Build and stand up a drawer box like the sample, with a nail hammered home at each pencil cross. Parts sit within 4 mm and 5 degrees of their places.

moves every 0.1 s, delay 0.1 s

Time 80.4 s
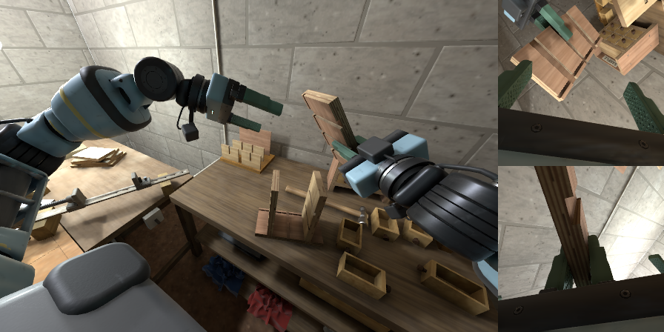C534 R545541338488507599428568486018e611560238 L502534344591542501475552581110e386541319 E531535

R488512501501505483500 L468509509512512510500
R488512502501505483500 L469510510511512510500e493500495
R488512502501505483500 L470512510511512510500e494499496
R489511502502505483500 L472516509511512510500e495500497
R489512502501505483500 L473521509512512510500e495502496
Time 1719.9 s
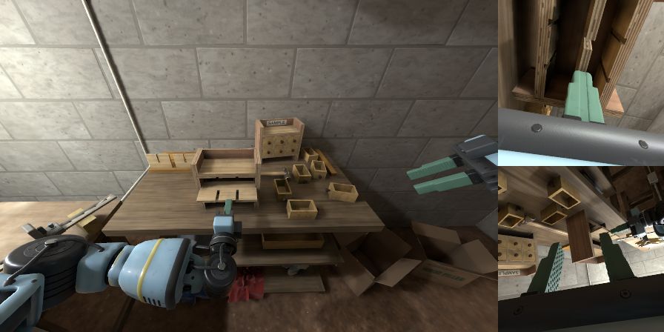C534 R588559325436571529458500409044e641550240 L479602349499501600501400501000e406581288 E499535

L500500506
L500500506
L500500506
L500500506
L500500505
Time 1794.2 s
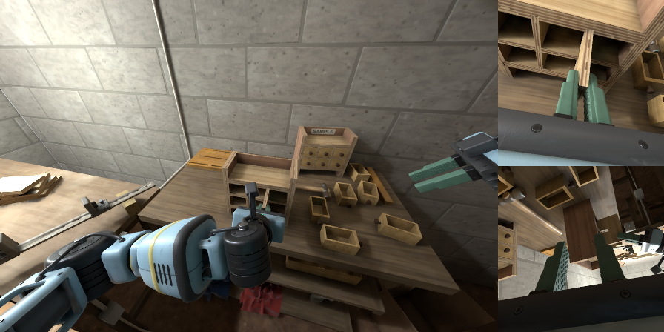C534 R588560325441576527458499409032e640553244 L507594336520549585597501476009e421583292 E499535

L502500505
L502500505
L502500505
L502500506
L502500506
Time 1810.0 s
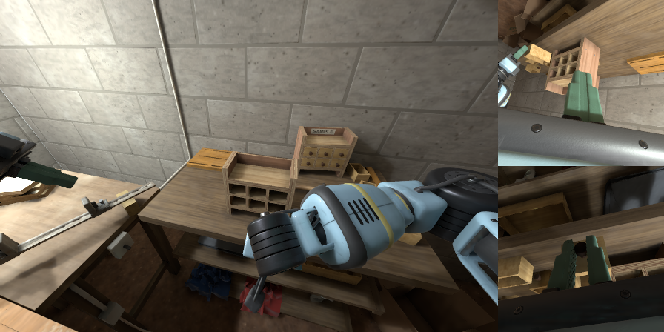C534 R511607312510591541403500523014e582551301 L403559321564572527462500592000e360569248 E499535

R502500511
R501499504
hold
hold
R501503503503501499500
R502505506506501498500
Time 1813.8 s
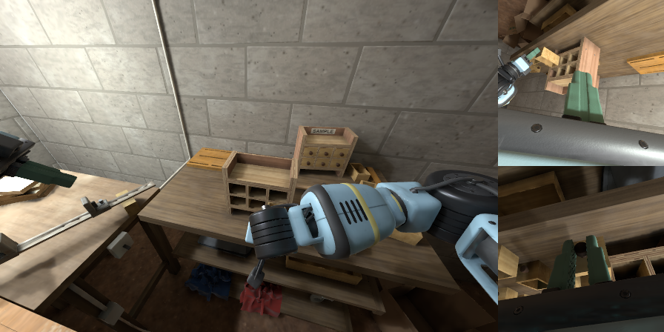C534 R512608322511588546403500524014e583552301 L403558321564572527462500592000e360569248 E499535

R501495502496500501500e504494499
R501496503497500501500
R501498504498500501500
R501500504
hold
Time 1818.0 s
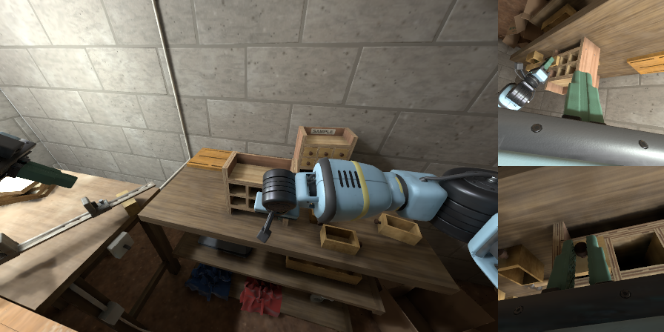C534 R517607342510590542403500524015e586550300 L403559321564572527462500592000e360569248 E499535

R501500506
R501500505
R502500505
R501500504
R501500502
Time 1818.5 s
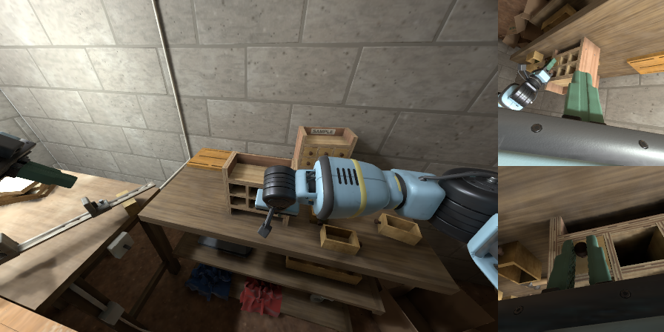C534 R518607344510590542403500524015e586550300 L403559321564572527462500592000e360569248 E499535

hold
hold
R500500501500500500520
hold
hold
hold
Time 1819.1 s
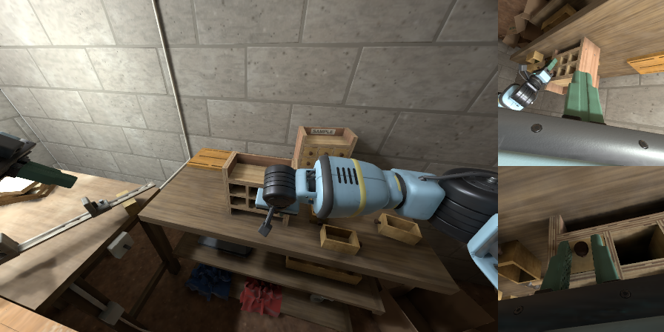C534 R518607344510590542403500523035e586550300 L403559321564572527462500592000e360569248 E499535

hold
hold
R499490495
R498480490
R497471487
R498470484e502481499
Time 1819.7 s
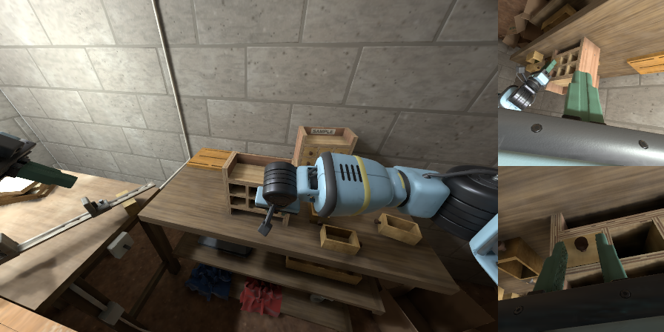C534 R517602341510590542403500523035e587547300 L403559321564572527462500592000e360569248 E499535

R511484478496501501500
R527502474492502502500
R538516475490502502500
R542522480489501503500
R545518494488500503500
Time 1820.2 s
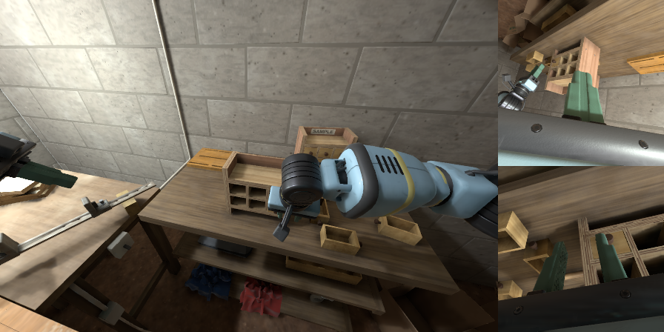C534 R529600329508594532403500525035e602548293 L403559321565572527462500592000e359569248 E499535

R546509510487499503500e530502480
R543501522487498503500e521497485
R539498528487497503500
R533501526490497502500
R525508520492498501500
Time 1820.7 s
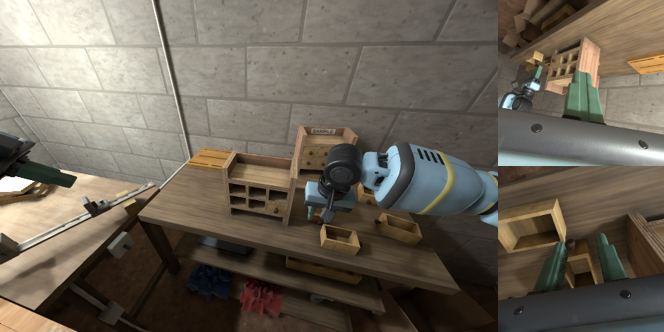C534 R552603338502600509402500522035e612548286 L403558321564572527461500592000e359569248 E499535

R515514511
R505517504499499500500
R501512501
hold
R499500500
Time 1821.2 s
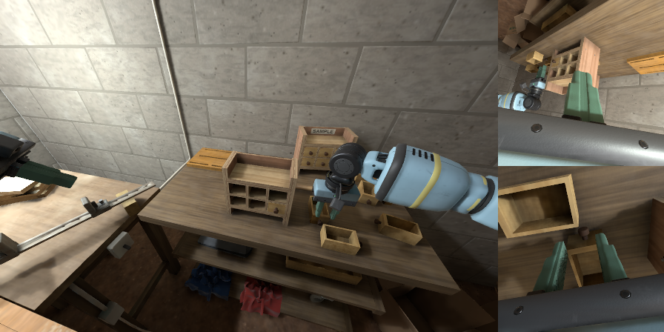C534 R557609342501600504402500520035e612551286 L403559321564572527462500592000e360569248 E499535

hold
hold
hold
R499509500
R498518500
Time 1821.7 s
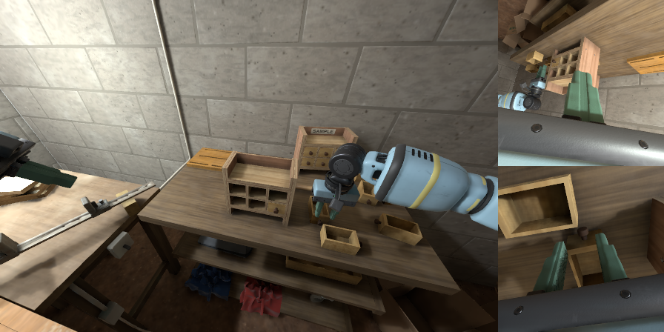C534 R557610342501600504402500520035e611552286 L403559321564572527462500592000e360569248 E499535

R499523499
R499523500e498507501
R500520500
R500514501
R500507500
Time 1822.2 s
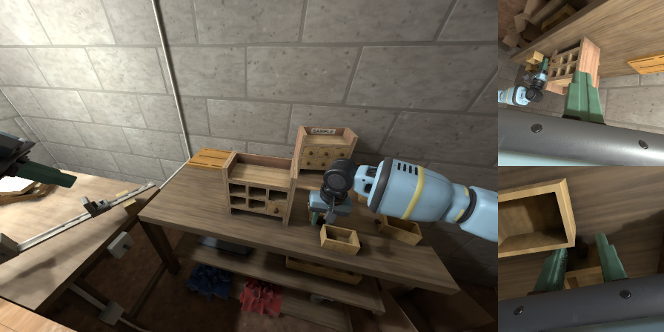C534 R556621342501600504402500520035e610556286 L403559321564572527462500592000e360569248 E499535

hold
hold
hold
R500500500499500500465
hold
hold
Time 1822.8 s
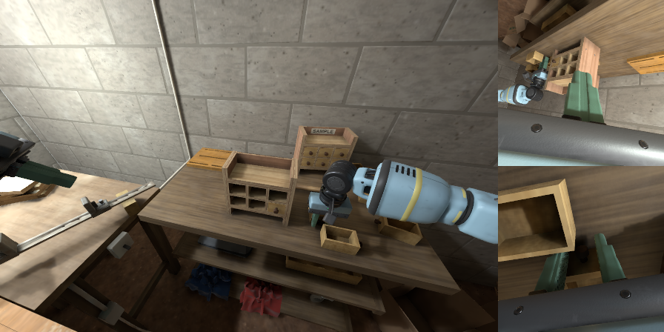C534 R556621342501600503402500520018e610556287 L403559321564572527462500592000e360569248 E499535

R500500500
hold
hold
R500491500
R500481500
R499469499
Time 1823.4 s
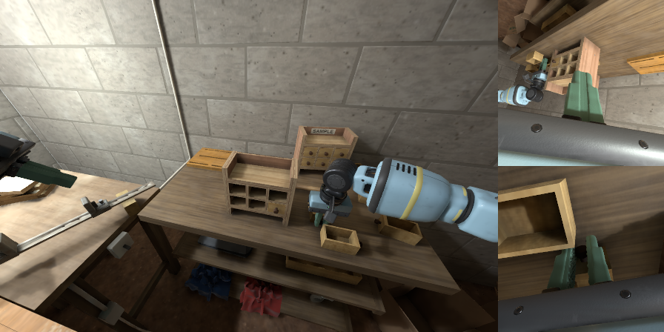C534 R556618342501600503402500520014e611555286 L403559321564572527462500592000e360569248 E499535

R496463495
R485468482500501500500e502484499
R475478469e500488500
R469485461e499493501
R468489460e495496504
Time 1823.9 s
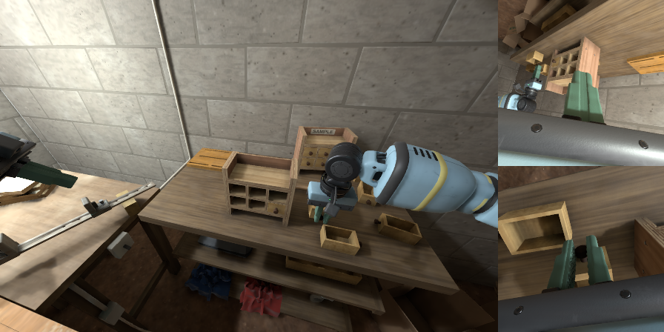C534 R547604330501600504402500521014e611548286 L403559321564572527462500592000e360569248 E499535

R467490460e493495506
R467489461500501501500
R463489464
R459488472
R455489483499501500500
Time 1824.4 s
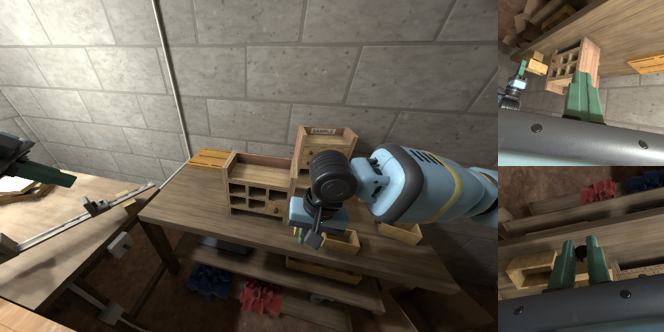C534 R528597311501600504402500522014e603546292 L403558321564572527462500592000e359569248 E499535

R455490494e460492520
R461491503e464492516
R471493508e471495511
R485497512e484500506
R497498515e496498501
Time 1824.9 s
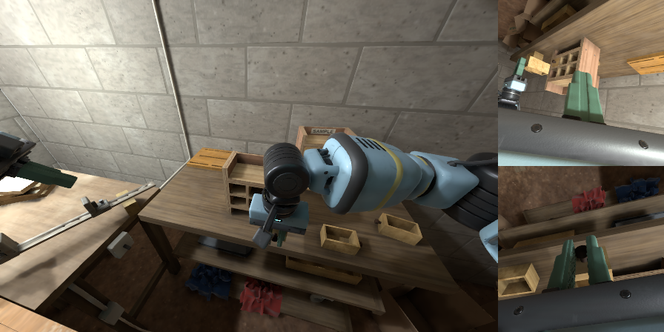C534 R510593312501600503403500523014e586543300 L403559321564572527462500592000e360569248 E499535

R502500510
hold
hold
R500500500
R500500501501500500500
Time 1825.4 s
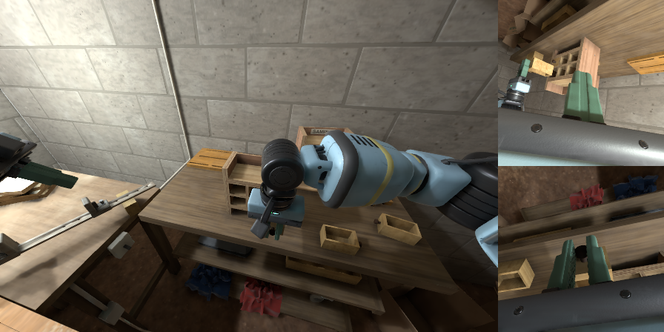C534 R511594315501600503403500523014e586543300 L403559321564572527462500592000e360569248 E499535

R501502503503500499500
R502505505505500499500
R503507507507500498500
R504507507507500498500
R503505506506500498500
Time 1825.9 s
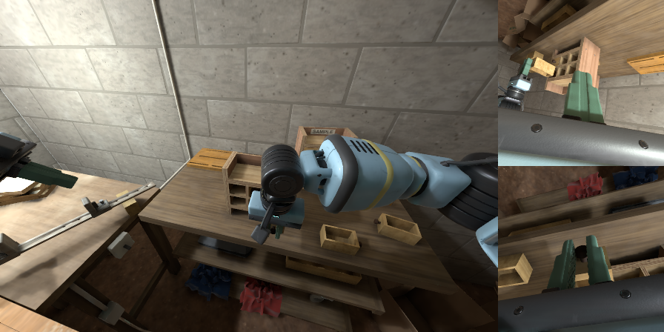C534 R512597317503599512403500523014e586543300 L403559321564572527462500592000e360569248 E499535

R502504506505500499500
R501502504
hold
hold
hold
R500500500500500499500
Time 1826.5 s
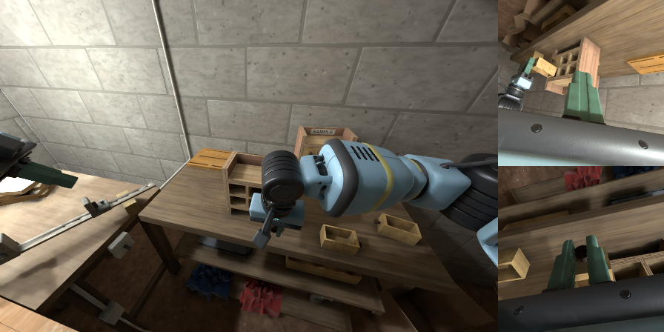C534 R512598319504599517403500523014e587544300 L403559321564572527462500592000e360569248 E499535

hold
R500500500499499500500
R501500501
R501500502500500500500
hold
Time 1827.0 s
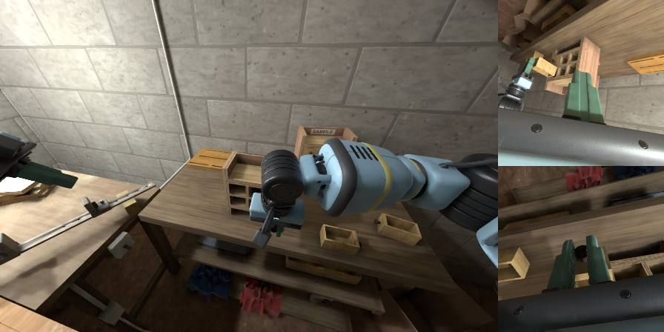C534 R512598319504599516402501522014e586544300 L403559321564572527462500592000e359569248 E499535

R500500502
hold
R501501502
R501501502
hold
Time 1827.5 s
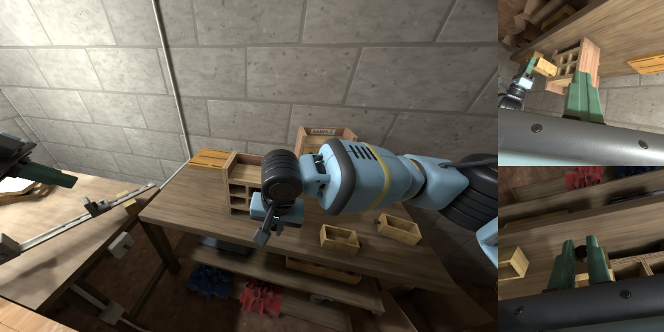C534 R513598320504599516402501522014e586544300 L403559321564572527462500592000e360569248 E499535

R500499501498500500500
R500497501497500501500
R500496501496500501500
R500495501495500501500
R500495501495500501500
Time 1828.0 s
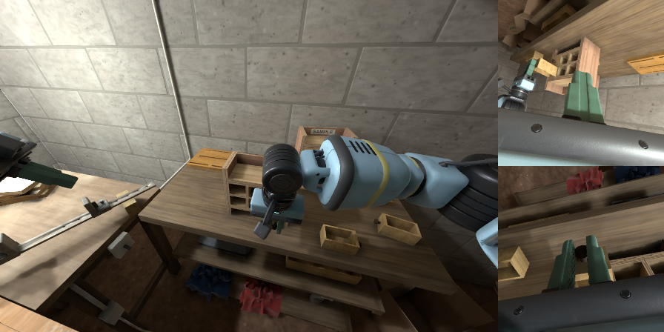C534 R513596321503599510402501522014e586544300 L403559321564572527462500592000e359569248 E499535

R500495501496500501500
R500496502496500501500
R501496503497500501500
R501498503498500500500
R501499504
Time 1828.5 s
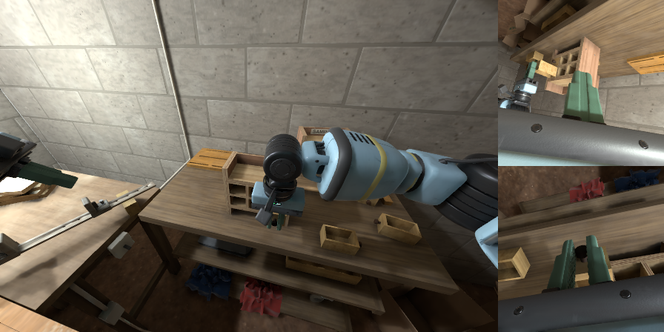C534 R513594322502600503402501522014e586544300 L403559321564572527462500592000e359569248 E499535

hold
hold
hold
R501500501500500500508
R501500503
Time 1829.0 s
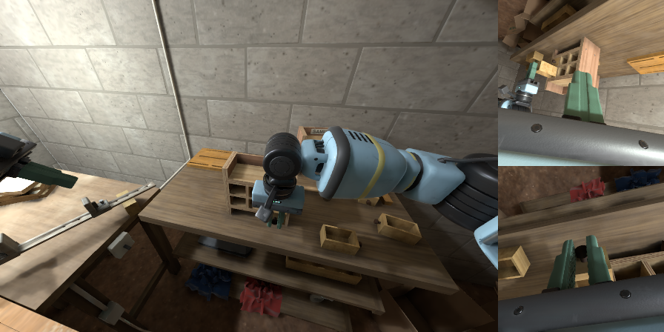C534 R513594323502600503402501522015e586544300 L403559321564572527462500592000e360569248 E499535

R501500505
R501500505
R502500505
R502500506
R502500506
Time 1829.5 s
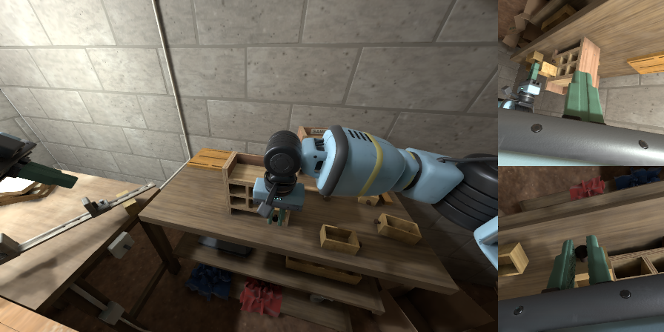C534 R514594326502600503402501522015e586544300 L403559321564572527462500592000e360569248 E499535

R501500505
R501501505
R501501506501500500500
R502500506502500500500
R502499506504500499500
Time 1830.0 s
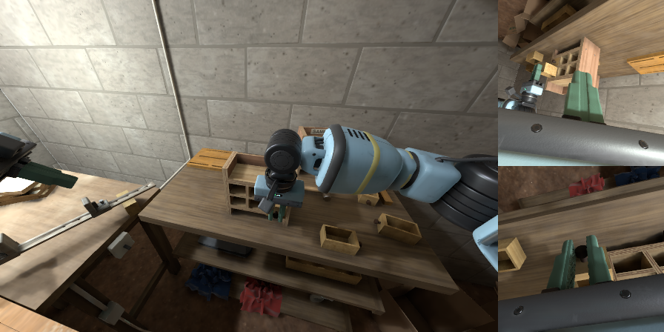C534 R515595329502600504402501522015e586544300 L403559321564572527462500592000e360569248 E499535

R501500505505500499500
R501500505505500499500
R502500506504500499500
R502500506505500499500
R501500506505500499500
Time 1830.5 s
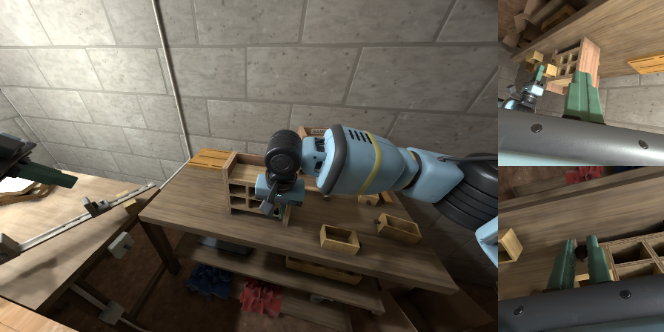C534 R515595332504599513402501522015e586543300 L403559321564572527462500592000e360569248 E499535

R501499506505500499500
R501499505504500499500e500495500
hold
hold
R500500500
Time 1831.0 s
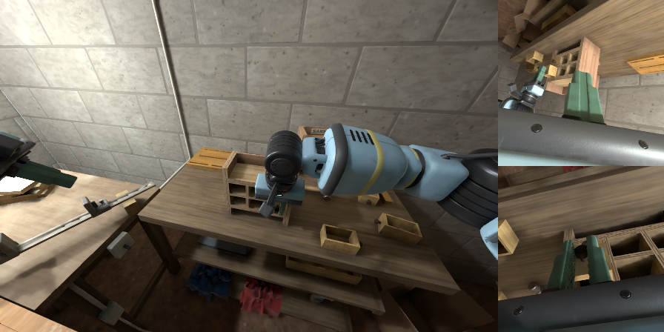C534 R516594333505598519402501522015e586542299 L403559321564572527462500592000e360569248 E499535

hold
R500500501501500500500
R501500503502500499500
R502500505503500499500
R502500506504500499500
R502500506505500499500
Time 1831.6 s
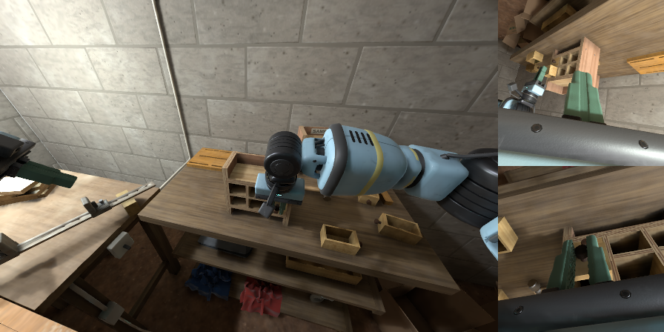C534 R516594335506597522402501522015e587541299 L403559321564572527462500592000e360569248 E499535

R502500506505500499500
R502500507505500499500
R502500507505500499500
R502500506505500498500
R502499506505500498500
